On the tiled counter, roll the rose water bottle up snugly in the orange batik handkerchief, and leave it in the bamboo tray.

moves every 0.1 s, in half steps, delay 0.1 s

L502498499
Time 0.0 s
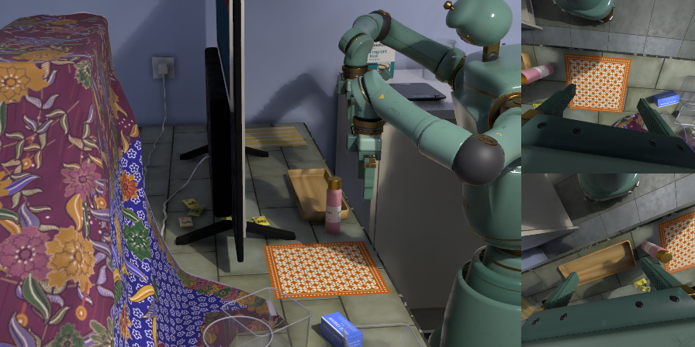C521 R564632691501600501493501400110e591574758 L557640594501600500493500400110e596603536

R502498499 B500504502
B499513506
R501498497 B498525511
B497536517
B497546521
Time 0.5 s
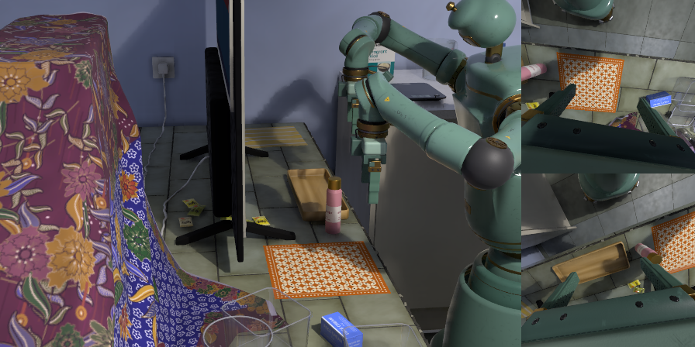C521 R563632682501600500495500400110e589574751 L558639584501600500495500400110e598603529

B496552524
B496555525
B496554525
B496550522
B497542519
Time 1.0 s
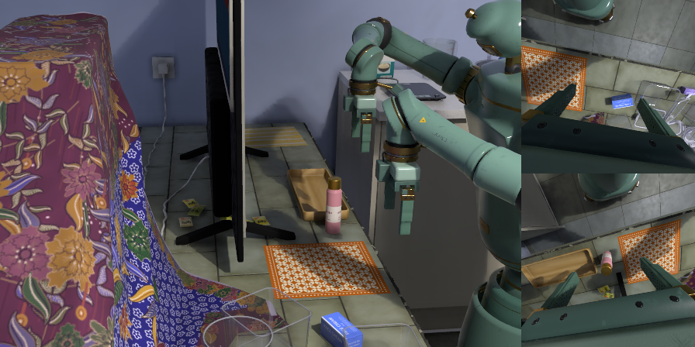C521 R562632645501600501503501400110e582574717 L565640547501600500504500400110e610603497

L501498504 B498532515
B499520509
hold
hold
hold
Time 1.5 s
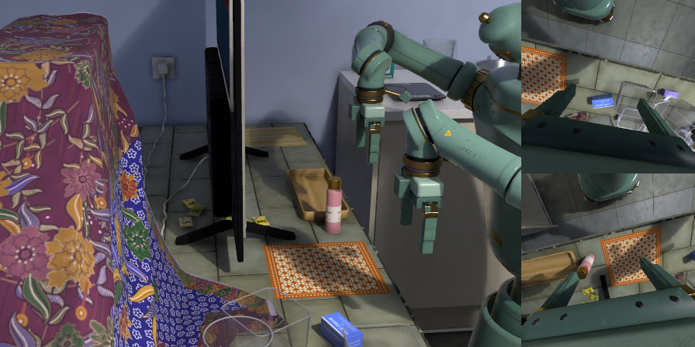C521 R563632629501600501507501400110e580574699 L569640532501600500508500400110e617603480

hold
hold
hold
hold
R497506511494508495500 L502506508500510500460
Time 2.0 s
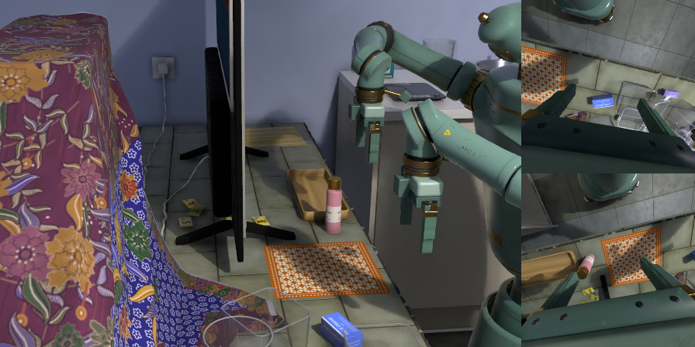C521 R563632629501600501507501400110e580574699 L569640532501600500508500400110e617603480

R493514525490516488500 L502514514501522502460
R490520536486524483500 L502522520501532502460
R490522541484528482500 L501524523501536504460
R488522542484528482500 L503526524503538503460
R488522542483528480500 L504526526503538501485
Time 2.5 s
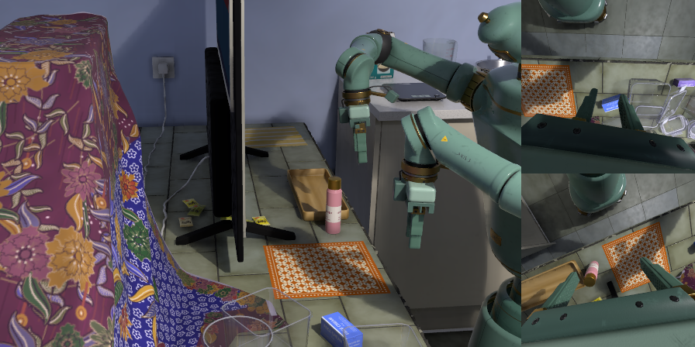C521 R560637638513598487486489402110e582583711 L570645537499600501481501402028e615607481

R488522542483528480500 L504526526501540502500
R488522542484530482500 L501526525501538504500
R488522542484530482500 L503526524503538503500
R485520540484528482500 L503526524503538501500
R485520540483528480500 L503526524501538502500e489534512
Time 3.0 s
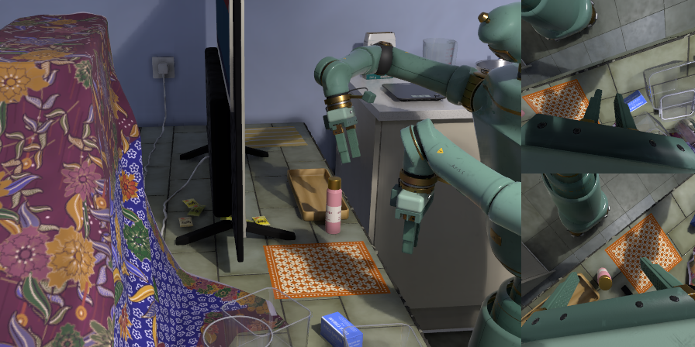C521 R557642647523592470461481410110e587591720 L570652543498600504451502413023e613613483

R486522542481528481500 L503526524501538502500
R486522542482528483500 L503526524503538503500
R485520540484530482500 L503526524503538503500
R485520540483530480500 L503528524501538502500
R485520540483528480500 L503526524501538502500
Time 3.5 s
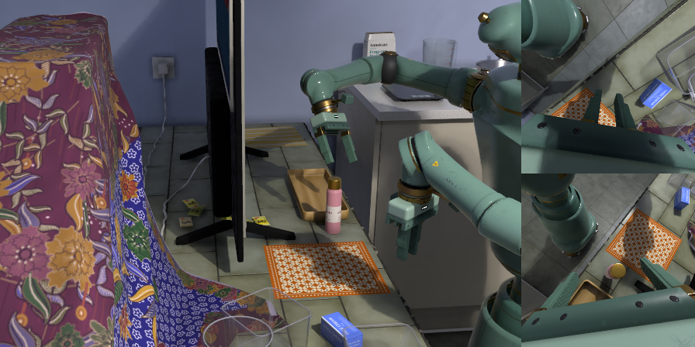C521 R553647658528581449435477427110e594600729 L571659549498600506424502435023e611621486

R485522538484528482500 L504526526501538502500
R485522534484528482500 L504526526503538503500
R487524527483528480500 L503526524503538503500
R489526520483528480480 L503526524503538501500e497538518
R492530513484530482500 L505526524501538502500e496540520
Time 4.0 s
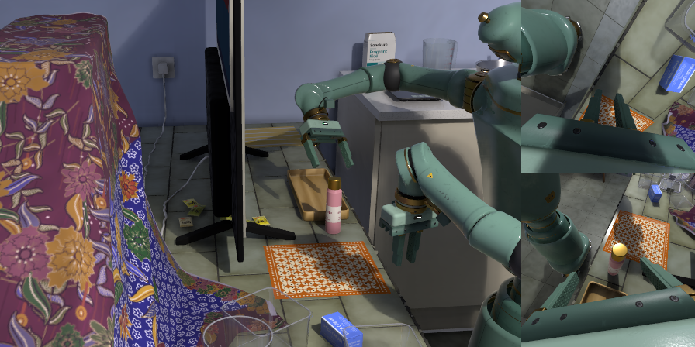C521 R549654666526567431416481450108e599606733 L571666556498600509406502465023e609629490

R494532506482530483500 L505526524501536504500
R495534497482528483500 L504522520501530504500
R496536493483530480500 L503516516501524502500
R497536490483530480500 L500508508500514500500
R498536488484528482500
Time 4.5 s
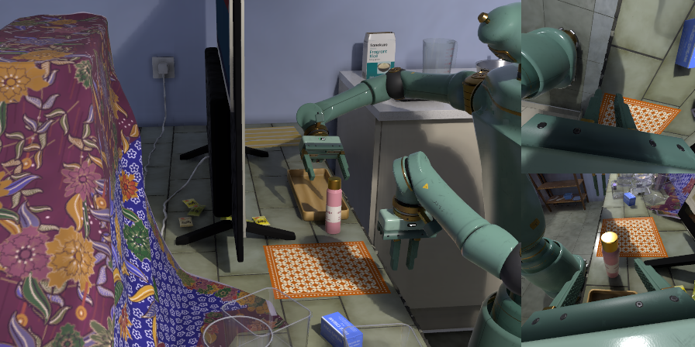C521 R547663666515550415402493479090e604614735 L572671561499599510400500492023e607637495

R499528490488520487500e507512502
R500518494491514492500
R501510496494508495500
R503508497496506495500
R499504498497504499500
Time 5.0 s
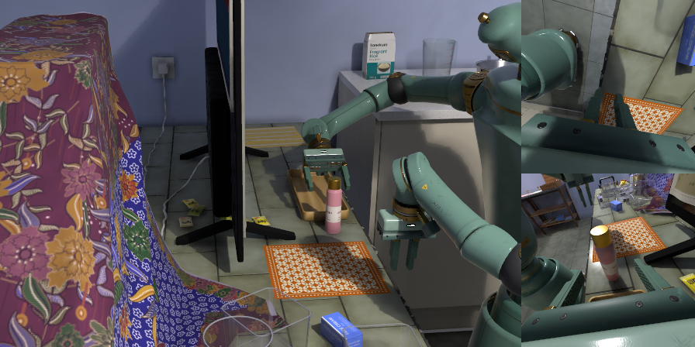C521 R546668664508543410400500491090e605617736 L572671561499599510400500493023e607637495

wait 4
L502498499
R504498499
L503498497
R502498499
hold
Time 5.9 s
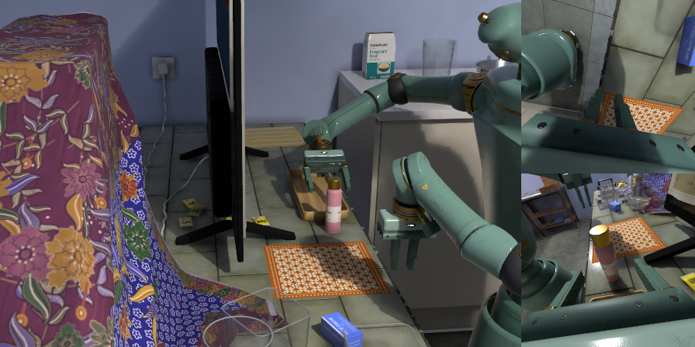C521 R547669664507542410400500492090e606617736 L572671561499599510400500493023e608637494

hold
R506518465500500500484
R510536432500500500478
R512538423 L500500500
R507526441
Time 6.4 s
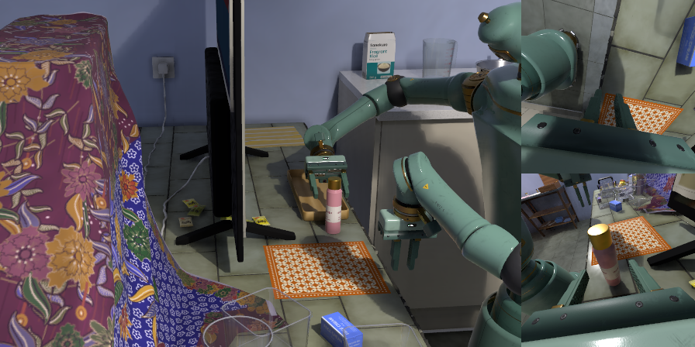C521 R548673657507542410400500492068e603620734 L572671560499599510400500492023e608637494

R504514465
hold
hold
R501498502500500500460
hold
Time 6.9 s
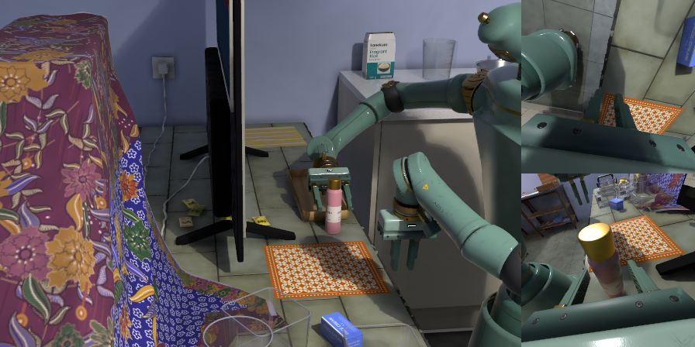C521 R548676649507542410400500492068e601622732 L572671560499599510400500493023e608637494

hold
hold
R502496499503500501500
R501476497511500501500
R500458492520500502500
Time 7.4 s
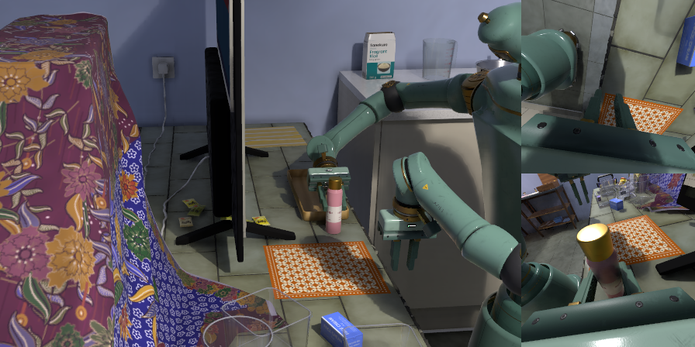C521 R548676649507543410400500492039e601622732 L572671560499599510400500493023e608637494

R497466476528500502500
R494488462534500502500e465458482
R491504452537500503500e450458467
R491508450537500503500
R493510450537500503500
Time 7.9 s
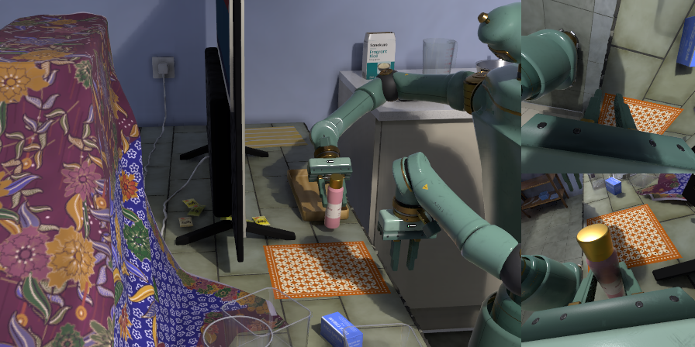C521 R547672642506564424400500492039e595612729 L572671560499599510400500493023e608637494

R493510450539500503500
R491510450539500503500
R491508450537500503500
R491508452537500503500
R493508452539502503500
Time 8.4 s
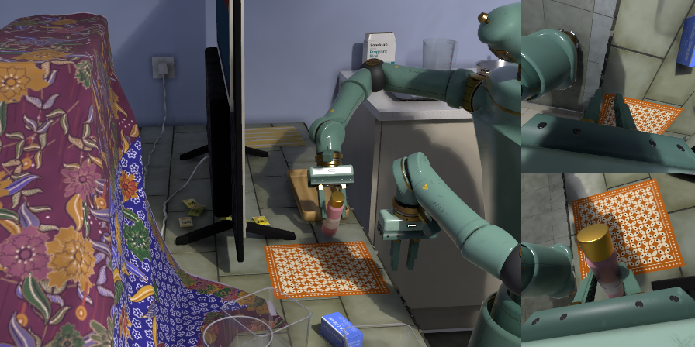C521 R545676628504588453400500492039e577599708 L572671560499599510400500493023e608637494

R493508452539500503500
R491506452537500505500
R492506454537500505500
R494506454537500503500
R493506452537500503500
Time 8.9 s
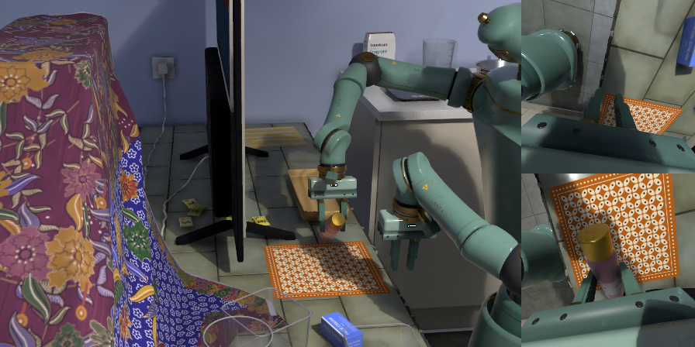C521 R542678618501598482400500492039e570592686 L572671560499599510400500493023e608637494

R491506452537500503500
R492506454539500503500
R495506456539500503500
R494512460537500503500
R495522470537498503500e526548394
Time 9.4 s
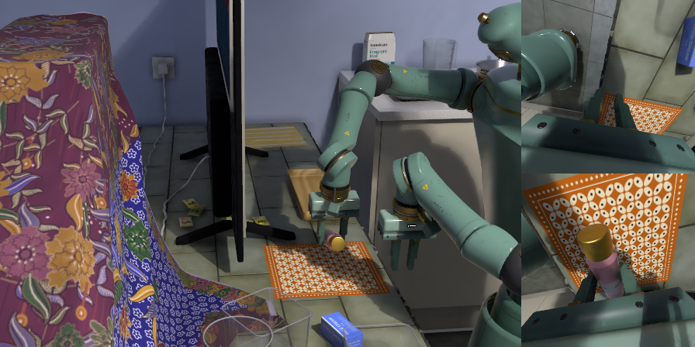C521 R540680606500599516400501493039e570592654 L572671560499599510400500493023e608637494

R500532485532498503500e523560419
R502536499526500502500e519558448
R501528504516500503500e511544474
R501516504509500503500
R501504502504500501500
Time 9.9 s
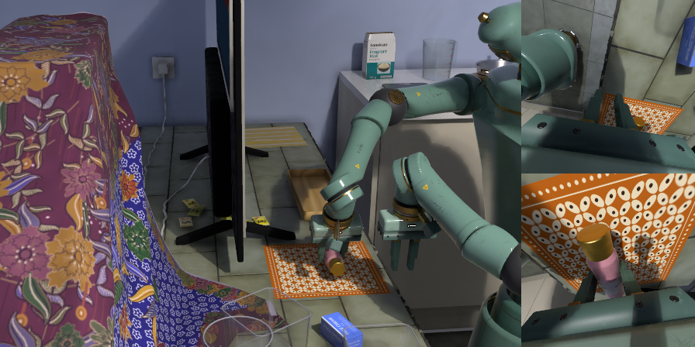C521 R539688602497591540400500492039e575605635 L572671560499599510400500493023e608637494

hold
hold
hold
hold
R498510507
R495520512500500500517e495524512
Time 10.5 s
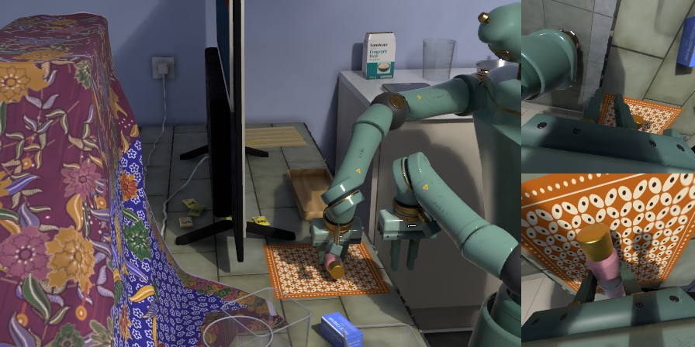C521 R539688602497591542400500492039e576606634 L572671560499599510400500493023e608637494

R497518511e495522512
Re498510507
hold
R501494502
R498474515492500500500e480476542
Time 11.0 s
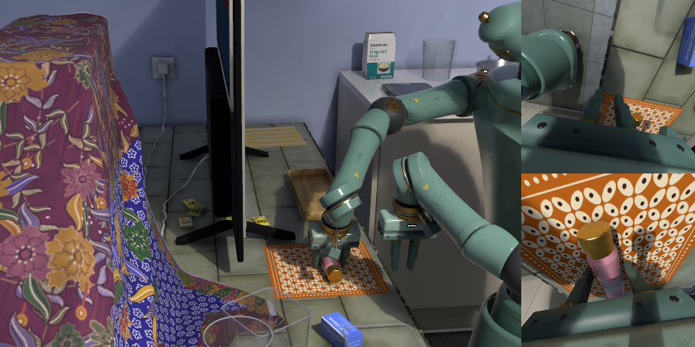C521 R539691604497591542400500492056e575610636 L572671560499599510400500493023e608637494

R498448528483500499500e467450583
R502432541475500499500e464438614
R515434550472500498500 L501500504
R533456559470500497500 L498514521
R552480566467500496467 L495530544
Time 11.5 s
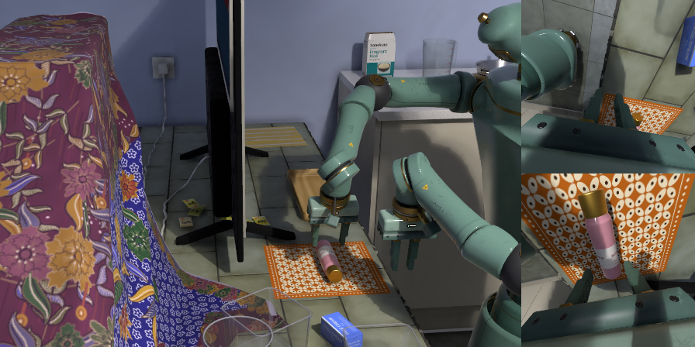C521 R539680612497596528400499492056e568598657 L572671561499599510400500493023e608637494

R561498569467502496500 L491544559
R565506568470502497500 L490552564
R568524556472500496500 L494556556e494552554
R568542544475500495500 L497552545
R559552530482500497500 L499546532
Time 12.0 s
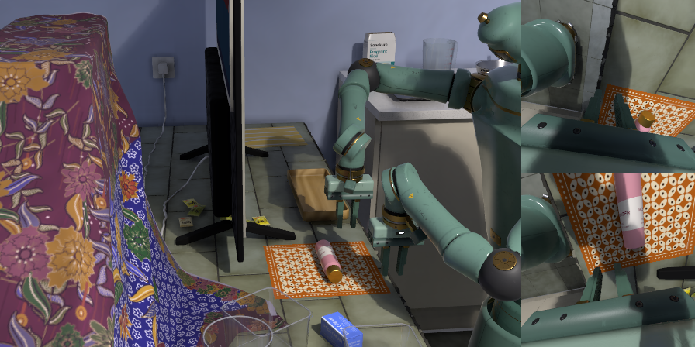C521 R554680628499600501400499492023e571598693 L570683574500599510400500493023e603646506

R547548517487500498500 L498534521
R530532508 L501520510
R516516503496500499500 L501506504
R507506502
hold
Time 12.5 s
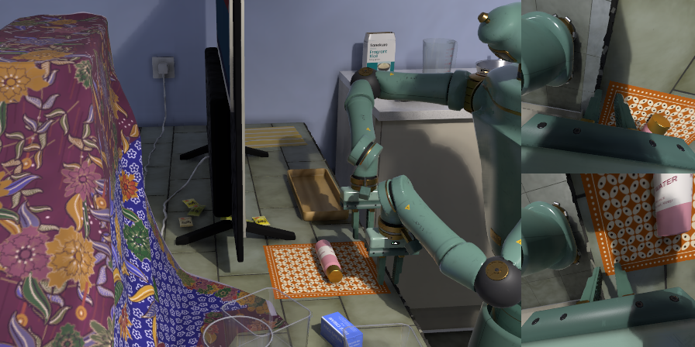C521 R564690632501599490400500492023e575606703 L570690579499599510400500492023e604652511

hold
hold
R505512494 L501508497
R510524491 L503518495
R508526493 L503520495
R506518498 L501516497
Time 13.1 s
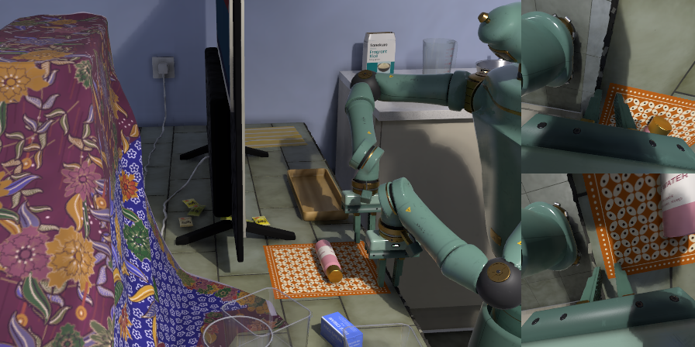C521 R565693632501599489400500492023e574608703 L570692579499599511400500492023e605653511

R503510501 L500508500
R501510502501500497477 L500506500500500500477
hold
hold
hold
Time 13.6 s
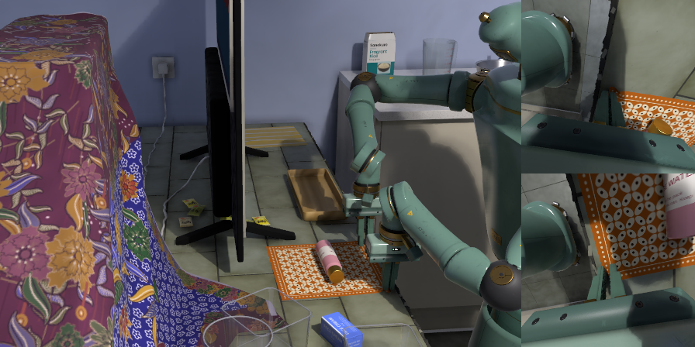C521 R565694631500599490400500492001e574609702 L570693579499599511400499492001e606654511

hold
hold
hold
hold
hold
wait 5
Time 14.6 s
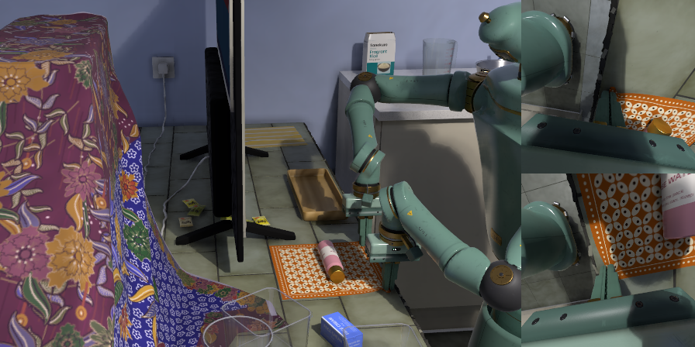C521 R565694631501599490400500492001e574609702 L570693579499599511400499492001e606654511

hold
hold
hold
hold
hold
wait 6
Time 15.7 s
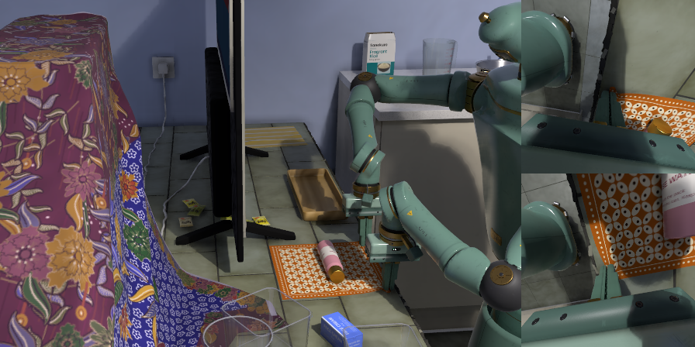C521 R565694631501599490400500492001e574609702 L570693579499599511400499492001e606654511

hold
hold
hold
hold
hold
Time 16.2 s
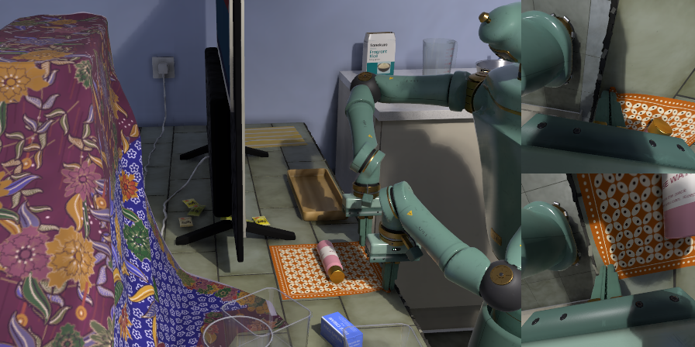C521 R565694631501599490400500492001e574609702 L570693579499599511400499492001e606654511

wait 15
R492486500 L489482499
R477460501 L475456499
R453432498 L451430498
R436420495 L436422497e450448515
R417432495 L414434493e454456527
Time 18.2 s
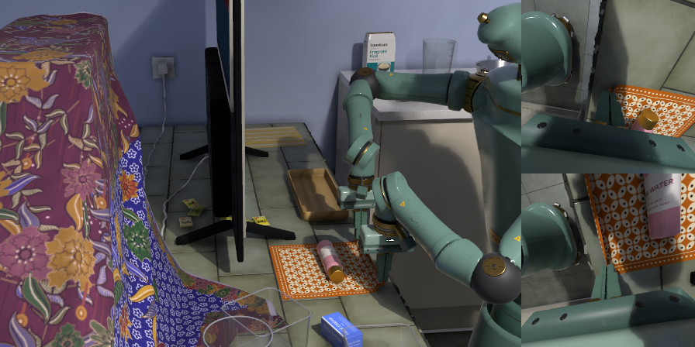C521 R560686631501599490400500492001e574605702 L565686578499599511400500492001e601649511

R404456494 L403458492e459470536
R400488494 L401490493e468488546
R403516492 L408518493e479504553
R427544495 L429546493e492522549
R458562499 L458562494
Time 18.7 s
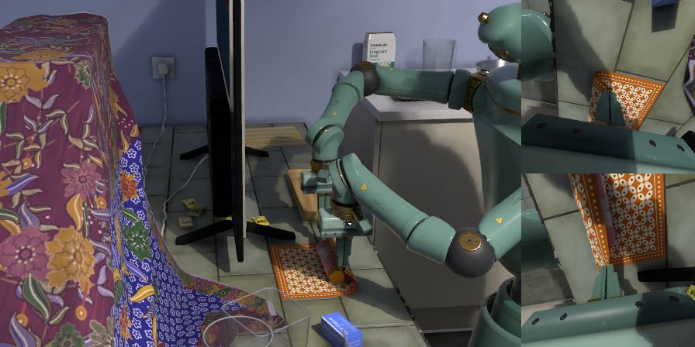C521 R536678629502599490400501492001e571601694 L541678577500599511400501493001e591642521

R503558501 L504558499
R539542503 L540540502
R566520505 L566522505
R577508505 L577510505
R580502507 L580504507
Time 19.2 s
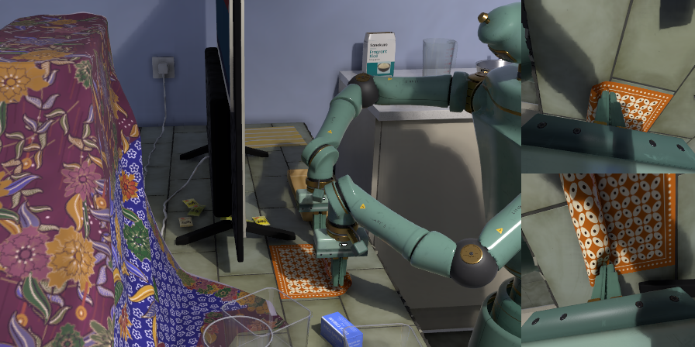C521 R538690629501599490400501492001e571608693 L543689577499599511400500492001e595649522

R579502505500500500500 L579504505
R566502505 L566504505e524512478
R547502504 L549502502
L521500502
R504500501500500500512 L504500499499500498512
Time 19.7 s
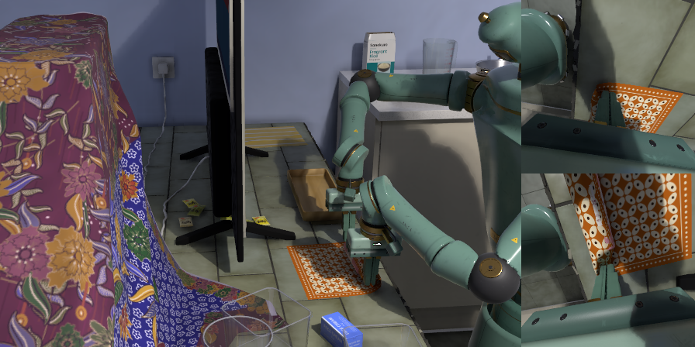C521 R555690631500599490400500492001e573607700 L560690578498599511400499492001e602652514

L496500499
hold
hold
R499494498 L500494500
R491472499 L494472500
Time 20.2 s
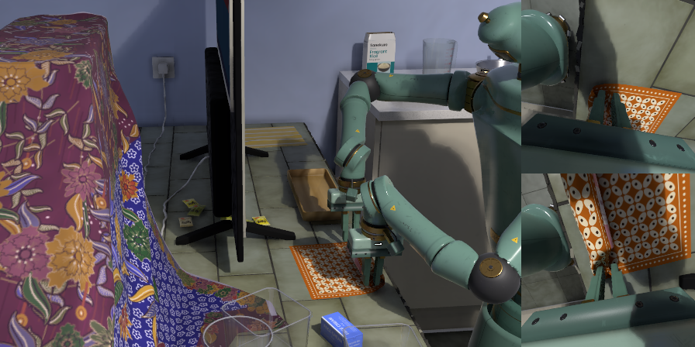C521 R556690631500599490400500492013e573607700 L560690578499599511400500492013e602652514

R488448495499500498503 L488446502500500500503
R505436475493500498500 L495436516504500501500
R529442451485500498500 L508442533509500501500
R546474438481500500500 L524464557513500500500e488500521
R546502438480500498500 L531490572515500500500
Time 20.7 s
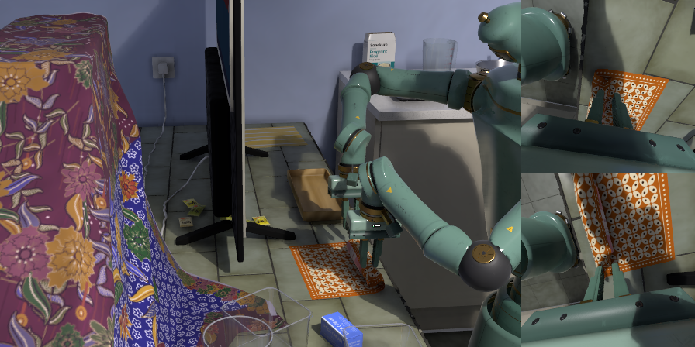C521 R557679626501599485400500492016e573602701 L559678581499599513400500492016e596645514

R532512454485500498500 L528510569515500502500
R516506476 L522514556515500502500
L516510537511500501500
L508508520
R500500500 L503504510
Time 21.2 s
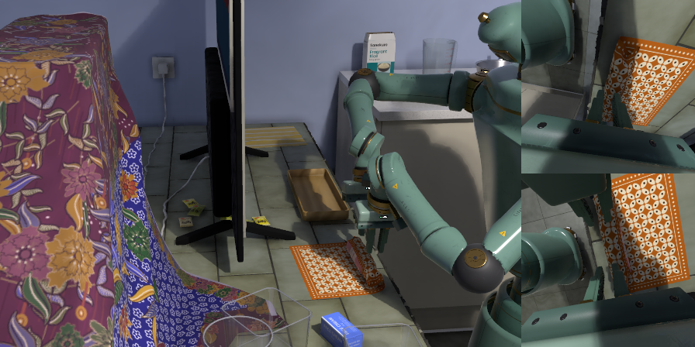C521 R564679616502597475400500492016e573606698 L565679596498597525400500492016e597651521

hold
hold
hold
R496516501500496500500 L499516498502498499500
R490530501500494500500 L496528499500494500500
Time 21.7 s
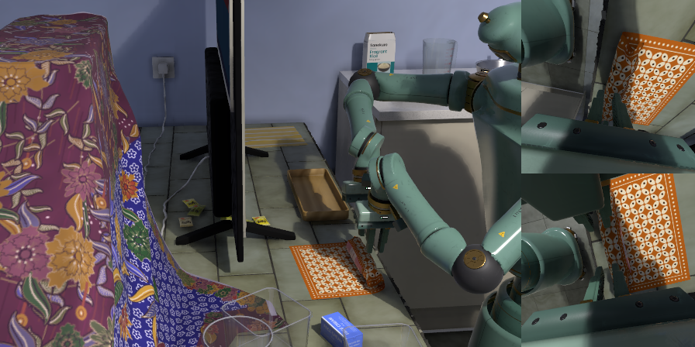C521 R563680616502597475400500492016e573606698 L565679597498597526400500492016e597652522

R475524499 L479524498500494500500
R463506497498498501500 L463508497e498506515
R459502496 L460502494
R463502497 L465502494
R468500497 L467502496
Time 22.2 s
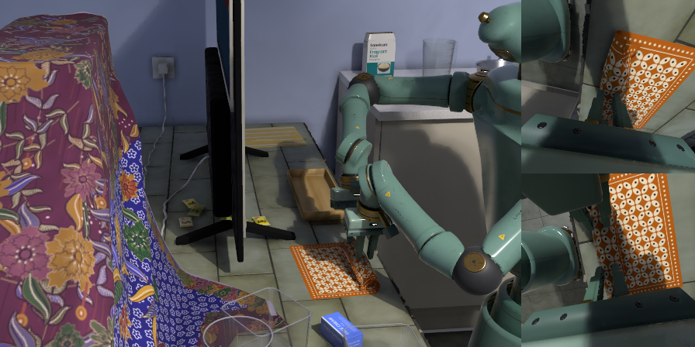C521 R556684615503597474401500489016e572609696 L558683596497597526401500489016e598654524

R472500496 L470500497
R472500496 L472500496
R470500497 L470502497
R470502497 L470502497
R470502497 L470502497
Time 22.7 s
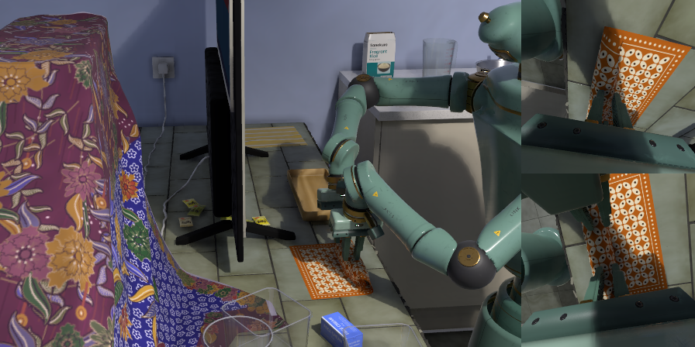C521 R548683614503597474401500489016e571609693 L550683596498597526401500489016e595652527

R468502497 L467502496
R468498497 L470500497
R483484499 L483486499
R504470501 L503470501
R537476503 L537474503e506500486
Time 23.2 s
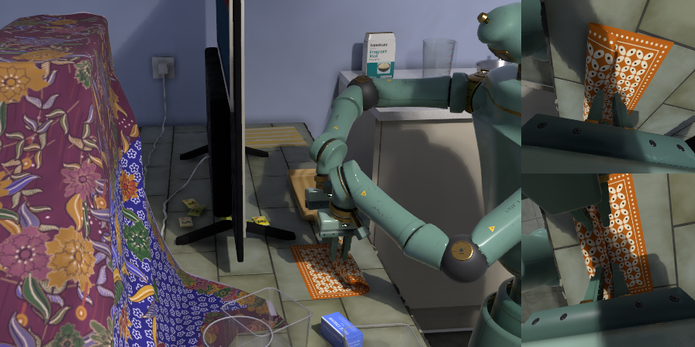C521 R541682614503597474401500489016e570609690 L544682595498597526401501489016e593650530

R561492506 L561492506
R554502504 L552502507
R530500501 L528502504
R509502501 L511500501
hold
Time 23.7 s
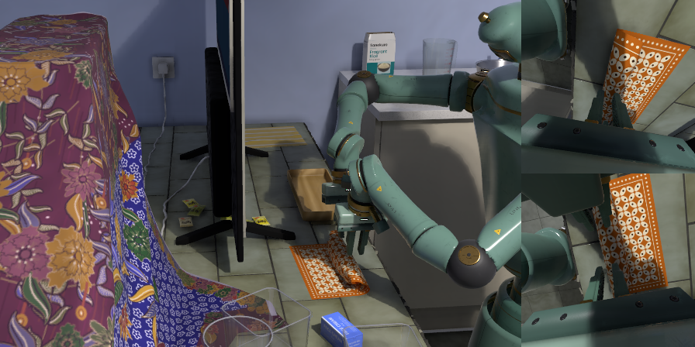C521 R551680615502597474401499489016e571607695 L554680596497597526401500489016e595651526

hold
R502498499
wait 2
R500512500500498500500 L502514499500498500500
R498526501 L500526500
R483522499500498500500 L485522498500498500500
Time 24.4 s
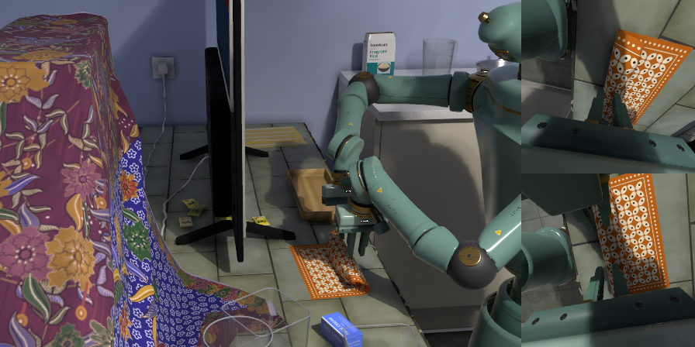C521 R551682615503597474401500488016e571608695 L554682596497597526401500488016e595651526

R468506497 L468506497
R463502495 L463504495
R463502495 L463504495
R465502496 L465502496
R465500496 L465500494
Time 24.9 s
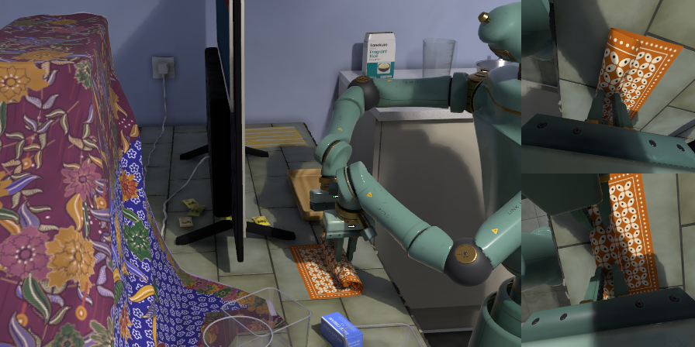C521 R543684614503597474401500488016e570610691 L546683595497597526401500488016e594651528

R465500496 L465502494e493498517
R463502497 L465504494
R465504496 L465504494
R465502496 L467504494
R465502496 L467504496
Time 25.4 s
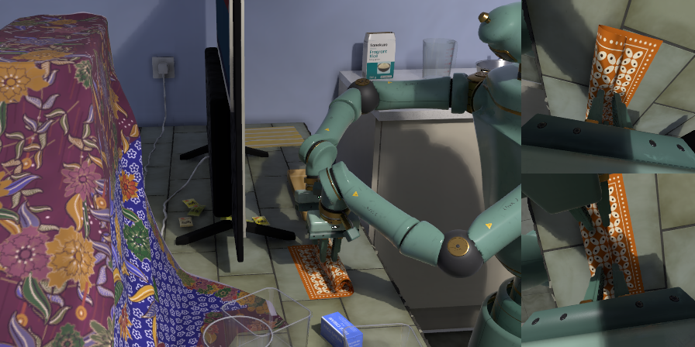C521 R534683613503596474401500488016e569610686 L537683594497597526401501488016e591649533

R468500497 L467500496
R483484499 L482484497
R504468501 L504468501
R539474505 L539476505
R565492507 L563492508
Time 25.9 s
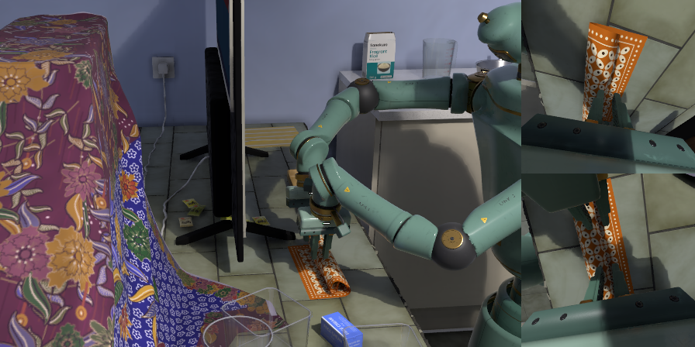C521 R530680612503597474401500488016e568609684 L533680593497597526401500488016e589646535

R556502506 L554502506
R530502503 L532502503
hold
R503500501
hold
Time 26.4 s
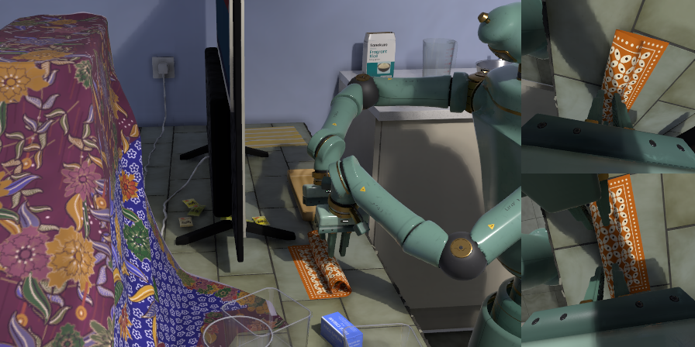C521 R539680614503597474401500488016e570608690 L542680594497597526401500488016e592649530

L503498501
R502502499 L503502501
R506514500 L507514502
R506526500 L506526500
R489520499 L489520497e506514513
R468508497500498500500 L467508496
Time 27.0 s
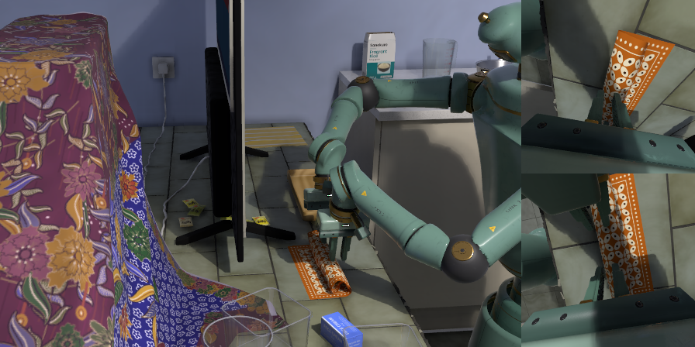C521 R540683614503597474401500488016e570610690 L543683595497597526401500488016e593650530

R456504495 L456504495
R452504494 L454504493
R454504493 L454504493
R455502495 L454502493
R453504496 L452504494
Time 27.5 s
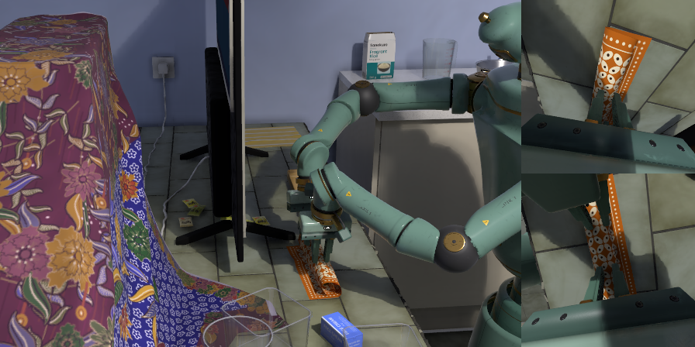C521 R529683612504596474401500487016e568611683 L532683593497597526401500488016e590648535

R456502495 L456502493
R475486495 L475486495
R499472498 L497472499
R533474504501500502500 L533474504
R559490507 L559492509
